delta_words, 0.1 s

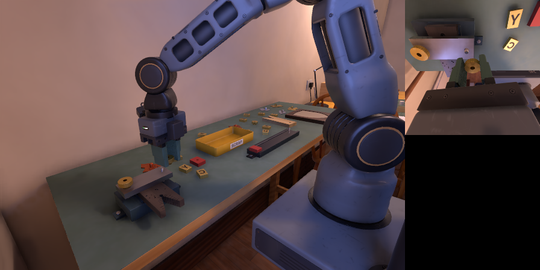R -93 219 447, 1 100 0, 61 0 79, 28. Base. Camera 316, -2 35 94, 100 5 0

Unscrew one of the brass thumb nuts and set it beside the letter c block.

R right 21 up 1 near 2 cw 25 close 12 B500500500
